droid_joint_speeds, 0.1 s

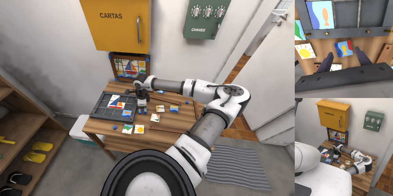R joints 53 95 -102 118 -91 77 -29, 667 41 41, 0 1 -100, 100 6 0, 66. Torso joints 641. Base. Camera 247 1 629, 65 1 -76, 2 -100 0

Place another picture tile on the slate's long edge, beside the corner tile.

[-0.04, -0.05, -0.12, -0.04, -0.12, -0.05, 0.03, 0.40, 0.000, 0.000, 0.000, 0.00]
